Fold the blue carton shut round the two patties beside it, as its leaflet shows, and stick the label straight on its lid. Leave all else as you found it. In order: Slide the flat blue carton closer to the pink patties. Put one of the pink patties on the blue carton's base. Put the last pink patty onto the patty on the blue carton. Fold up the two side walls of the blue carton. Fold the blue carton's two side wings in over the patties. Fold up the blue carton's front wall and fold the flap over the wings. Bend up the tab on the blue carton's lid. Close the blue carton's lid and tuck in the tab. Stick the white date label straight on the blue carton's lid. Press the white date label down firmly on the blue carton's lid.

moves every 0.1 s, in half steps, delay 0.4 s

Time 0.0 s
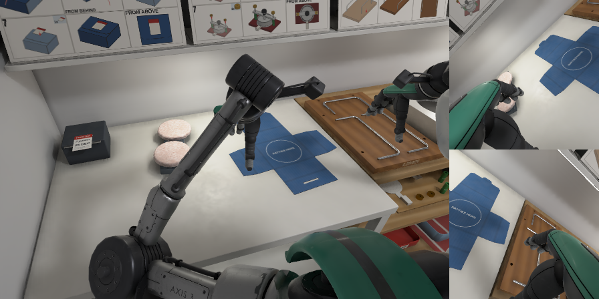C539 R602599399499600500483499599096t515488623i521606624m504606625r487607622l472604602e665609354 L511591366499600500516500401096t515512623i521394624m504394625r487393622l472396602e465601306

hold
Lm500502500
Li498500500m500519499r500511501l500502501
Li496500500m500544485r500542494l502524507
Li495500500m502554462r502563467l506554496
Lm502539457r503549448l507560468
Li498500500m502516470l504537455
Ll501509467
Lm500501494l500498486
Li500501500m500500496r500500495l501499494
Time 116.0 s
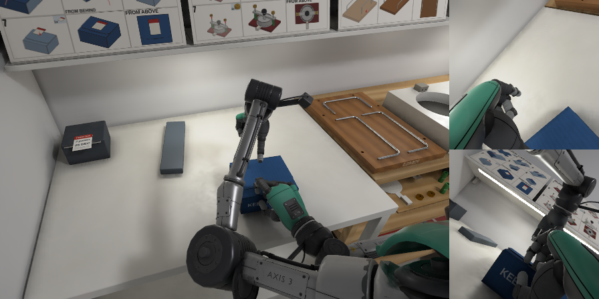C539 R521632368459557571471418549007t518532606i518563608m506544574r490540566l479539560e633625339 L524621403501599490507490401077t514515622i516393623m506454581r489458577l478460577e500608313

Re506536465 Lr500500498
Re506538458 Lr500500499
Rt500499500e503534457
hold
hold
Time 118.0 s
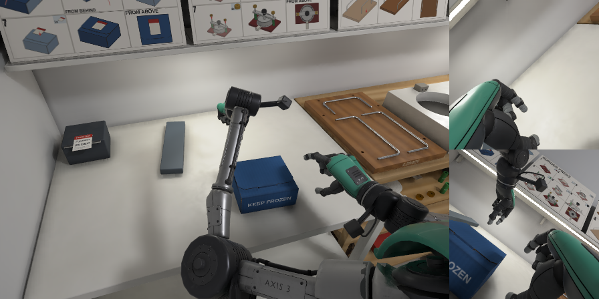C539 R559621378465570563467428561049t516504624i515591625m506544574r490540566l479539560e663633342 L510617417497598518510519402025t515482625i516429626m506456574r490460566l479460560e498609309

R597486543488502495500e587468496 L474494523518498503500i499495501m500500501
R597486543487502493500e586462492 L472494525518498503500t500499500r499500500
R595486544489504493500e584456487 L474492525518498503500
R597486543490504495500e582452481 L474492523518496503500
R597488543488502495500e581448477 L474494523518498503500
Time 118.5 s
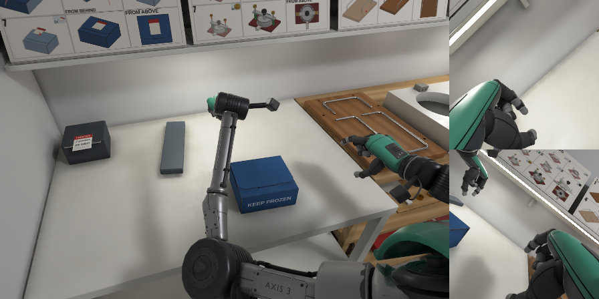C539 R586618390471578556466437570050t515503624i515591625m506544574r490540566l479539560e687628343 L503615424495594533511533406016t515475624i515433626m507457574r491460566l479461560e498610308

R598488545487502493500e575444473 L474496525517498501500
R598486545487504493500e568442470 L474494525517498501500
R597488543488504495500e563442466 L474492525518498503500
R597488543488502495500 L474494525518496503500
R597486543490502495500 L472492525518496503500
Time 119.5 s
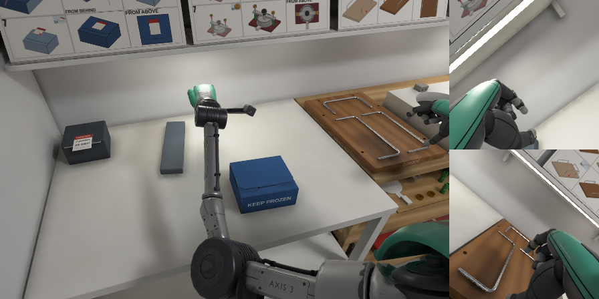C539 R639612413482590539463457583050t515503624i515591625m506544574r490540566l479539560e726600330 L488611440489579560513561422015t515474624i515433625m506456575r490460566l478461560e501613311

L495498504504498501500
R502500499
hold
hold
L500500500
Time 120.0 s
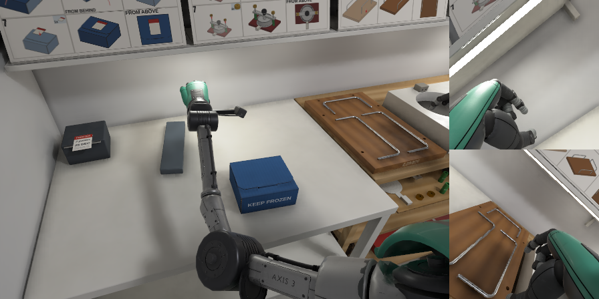C539 R660609423487594532463465586050t515503624i515591625m506544574r490540566l479539560e732591325 L483609445488571569513570430015t515474624i515433625m506456575r490460566l478461560e503613314

B500502501
B498509503
B496519506
B495528508
B493536511
B491543513
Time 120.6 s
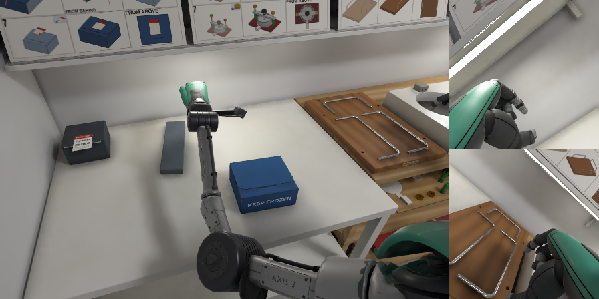C539 R660610423487594532463465586050t515503624i515591625m506544574r490540566l479539560e731591325 L482609445487571569513571430015t515474624i515433625m506456575r490460566l478461560e503613314

B490548515
B490552516
B489554517
R497498499 B489554517
B490551516
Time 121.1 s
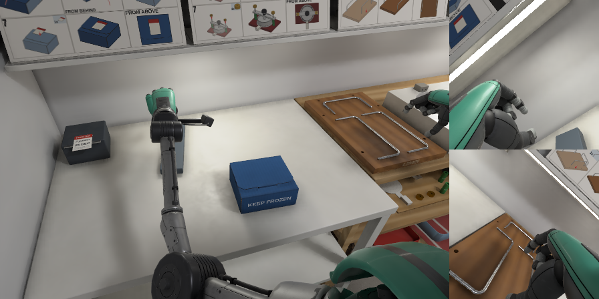C539 R635610418485594531460465585050t515503624i515591625m506544574r490540566l479539560e713591323 L457609433484571569516571431015t515474624i515433625m506456575r490460566l478461560e486613304

B491547514
B492541513
B493534511
B495525508
B497516505
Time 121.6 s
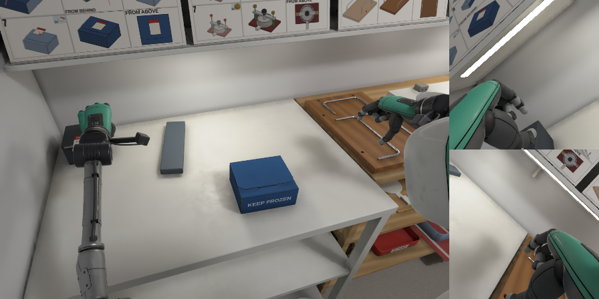C539 R598609408484594531455465582050t515503624i515591625m506544574r490540566l479539560e683591319 L419610413480571568521571432015t515474624i515433625m506456575r490460566l478461560e457613286

hold
hold
hold
hold
hold
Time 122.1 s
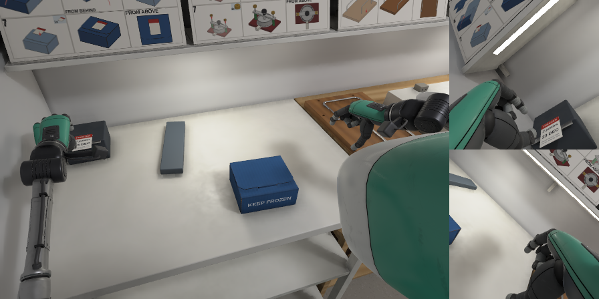C539 R580609403483594530452465581050t515503624i515591625m506544574r490540566l479539560e665591316 L401610402478571567523571433015t515474624i515433625m506456575r490460566l478461560e440613275

L501524496500502500500
L505548494
L505558494500504500500
L503552495
L501532496
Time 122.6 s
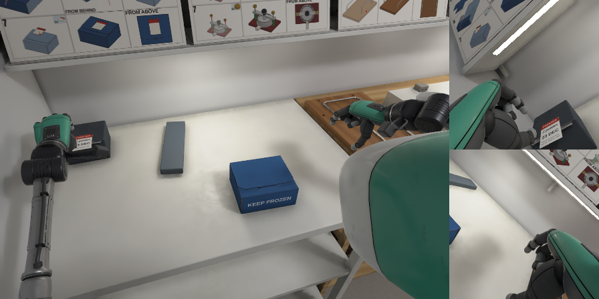C539 R580609403483594530452465581050t515503624i515591625m506544574r490540566l479539560e665591316 L402610402478571567522571433015t515474624i515433625m506456575r490460566l478461560e440613275

hold
L502500499
hold
hold
hold
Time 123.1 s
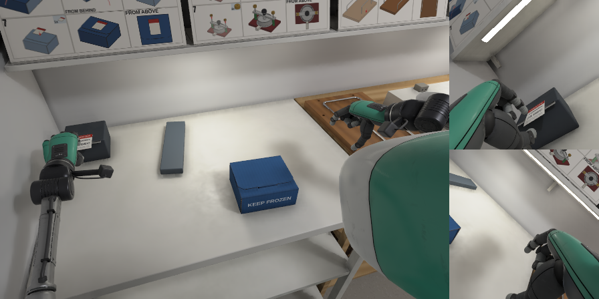C539 R581610403483594530452465581050t515503624i515591625m506544574r490540566l479539560e665591316 L403622401480571568521571432015t515474624i515433625m506456575r490460566l478461560e441616272

hold
L501498497
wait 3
L495502512t500495500i500505500
L493504523
L492508528t500495500i500505500
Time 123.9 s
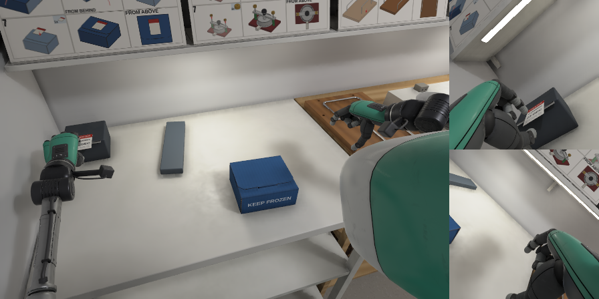C539 R581610403483594530452465581050t515503624i515591625m506544574r490540566l479539560e665591316 L403622401480571568521571432015t515474624i515433625m506456575r490460566l478461560e441617272

L489508526t500496500i500505500
L489506526t500496500i500505500
L493506523500498500500t500496500i501506500
L496504514t500496500i501506500
Lt500496500i501506500
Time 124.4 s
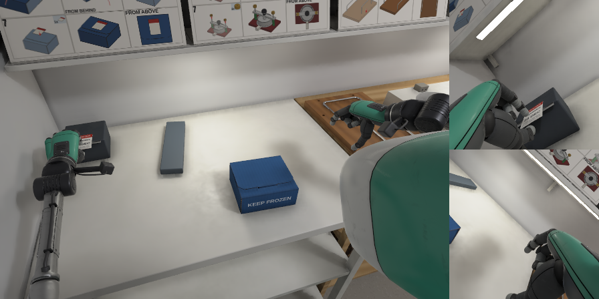C539 R581610403483594530452465581050t515503624i515591625m506544574r490540566l479539560e665591316 L402623406480571567521570432007t515469624i515438626m506456575r490460566l478461560e441614276

Lt500495500i501506500
L500500500t500495500i500501499
Lt500495500
Lt500497499i500506498m500500499
L500504500500500500500t501495497i502509497m500500497r500499498l501499498
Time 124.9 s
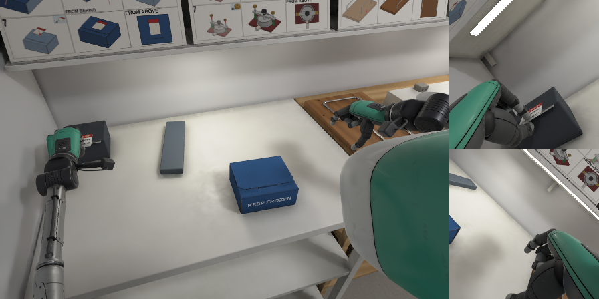C539 R581610403483594530452465581050t515503624i515591625m506544574r490540566l479539560e665591316 L400624410479571567521571432000t515463624i516445626m506456575r490460566l478461560e442611282

Lt501495498r500500497
L500504500t501494498i501507498m500500497l501500497
Lm500500497r500500497l500500498
Lm500500497r500500497l500500498
Lm500500497l500499498
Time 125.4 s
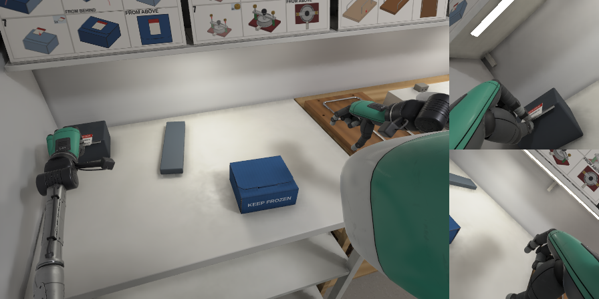C539 R581610403483594530452465581050t515503624i515591625m506544574r490540566l479539560e665591316 L400624410479570568521571433000t515462624i517448626m506456573r490460565l479461558e442611282

Lm500500497r500499498
Ll500499498
hold
L500502500
L500492500
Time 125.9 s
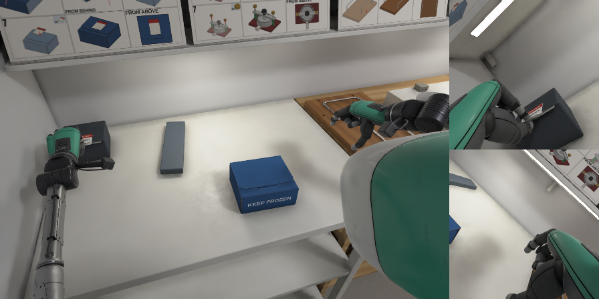C539 R581610403483594530452465581050t515503624i515591625m506544574r490540566l479539560e665591316 L400624410479570568521571433000t515461624i516448626m506456568r490460561l478460555e442611282

L498480501
L498466501
L500452500498500501500
L508438498496500499500
L521432493493502498500
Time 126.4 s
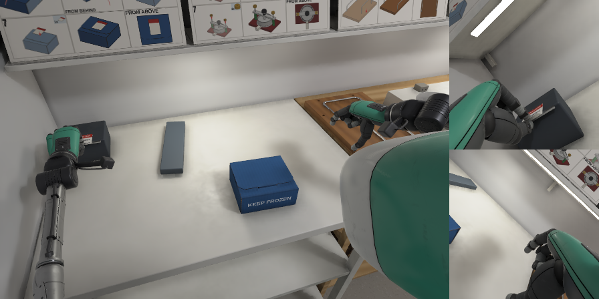C539 R581610403483594530452465581050t515503624i515591625m506544574r490540566l479539560e665591316 L400623410479571567521571432000t515461624i517449626m506456567r490459560l478459553e442611282

L550450478495502497500
L578474461497502499500
L592492453497504499500
L596498451497504499500
L597500453497504499500
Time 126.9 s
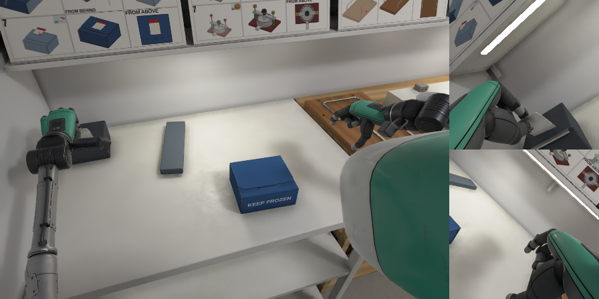C539 R581609403483594530452465581050t515503624i515591625m506544574r490540566l479539560e665591316 L403609409480573565521568430000t515460624i517449625m506456567r490459560l478459553e441608282

L597502453497504499500
L598502451497504499500
L598502453497506499500e506522467
L598500453
L598502451496504501500
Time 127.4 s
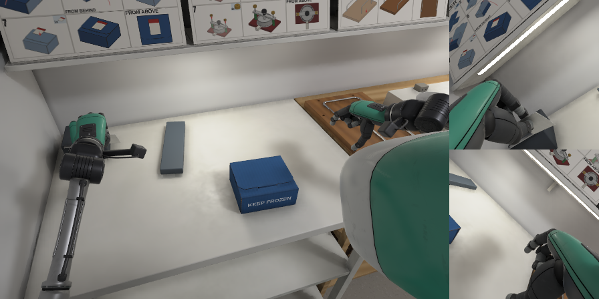C539 R581610403483594530452465581050t515503624i515591625m506544574r490540566l479539560e665591316 L428607396482574564520567428000t515460624i517449625m506456567r490459560l478459553e441618270

L600502452496504499500
L599502455497506499500
L600504459
L604504464
L609506479501504502500e539528524
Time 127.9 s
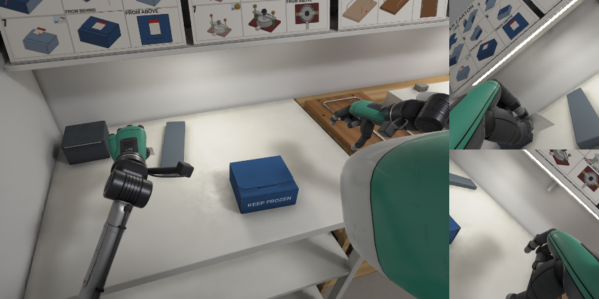C539 R581610403483594530452465581050t515503624i515591625m506544574r490540566l479539560e665591316 L454607382484575564518566427000t515460624i517449625m506456567r490459560l478459553e444626262

L610508495505504503500e546528534
L611510506507502502500e558530539
L611510507509500501500e567530540
L609510508509500501500e568526538
L609510508507502502500e569522535
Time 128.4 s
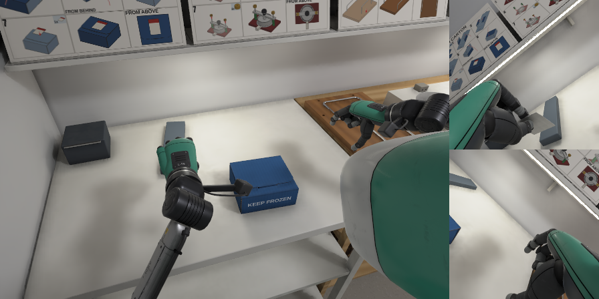C539 R581609403483594530452465581050t515503624i515591625m506544574r490540566l479539560e665591316 L482608373486575565516567427000t515460624i517449625m506456567r490459560l478459553e452633262

L610510510507502502500e571516533
L601508508509500501500e565512528
L562504504
L521502502
L500502500500502500500
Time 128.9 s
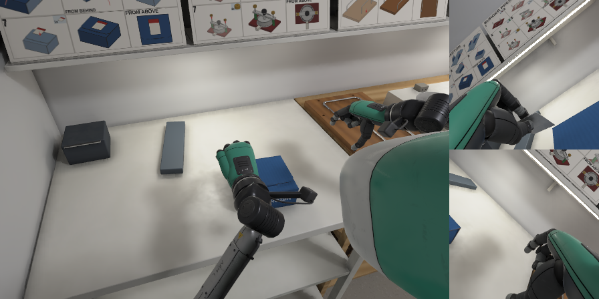C539 R581609403483594530452465581050t515503624i515591625m506544574r490540566l479539560e665591316 L511610376485569570515572432000t515460624i517449625m506456567r490459560l478459553e470641273

L497500499
L501502502502500499500
L510514514511494496500e499498503
L518530524519488494500e500496508
L518534526519488494500e508500506
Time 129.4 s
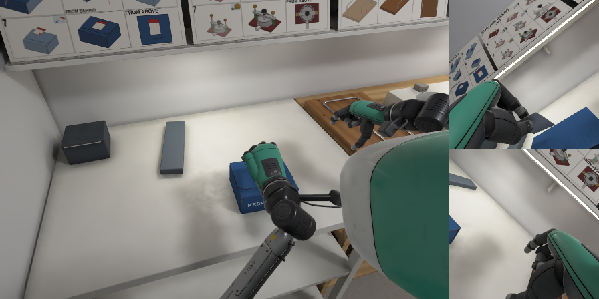C539 R581609403483594530452465581050t515503624i515591625m506544574r490540566l479539560e665591316 L522611377484567573514574435000t515460624i517449625m506456567r490459560l478459553e479642277

L515532521515492495500
L509528508501496496500
L502524499486500496500
L499520498477500494500
L499520498471500494500
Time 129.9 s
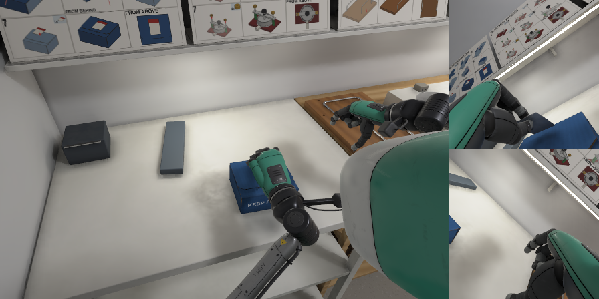C539 R581610403483594530452465581050t515503624i515591625m506544574r490540566l479539560e665591316 L526616382481558579522581445000t515460624i517449625m506456567r490459560l478459553e480642278

L500514500467500494500e508488527
L499504503464500492500e498476542
L499500504464500492500e496470549
L499500504464500492500e499468551
L499500504464500490500e499466551
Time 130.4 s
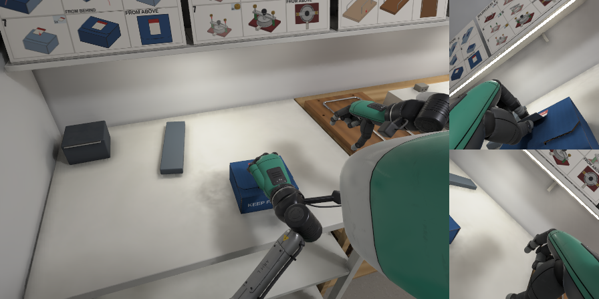C539 R581609403483594530452465581050t515503624i515591625m506544574r490540566l479539560e665591316 L526623382484572568526569433000t515460624i517449625m506456567r490459560l478459553e484643278

L499500504464500490500e502464547
L499502504462500493500
L499502503467500494500
L500502500480500496500
L500502500491500499500
